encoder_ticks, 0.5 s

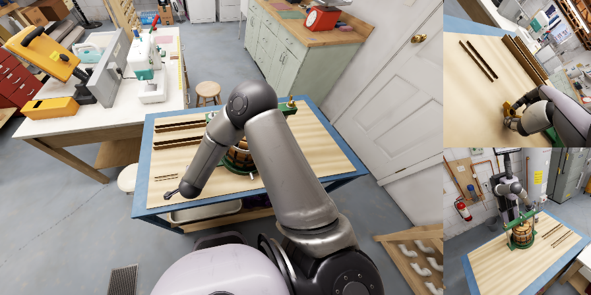R joints 116 -7 40 120 -130 -59 144, 391 63 883, 3 0 -100, 100 1 3, 8, tips 13 26 104, 13 55 105, 5 37 57, -8 34 52. Torso joints 827. Base. Head -10 56. Camera 121 -13 1488, 55 -10 -83, -17 -98 0
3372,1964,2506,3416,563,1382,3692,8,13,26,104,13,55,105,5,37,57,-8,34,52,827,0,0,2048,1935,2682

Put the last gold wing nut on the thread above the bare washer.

3424,1985,2533,3443,606,1390,3662,0,13,30,104,14,52,104,6,37,57,-8,35,50,827,0,0,2048,1934,2682
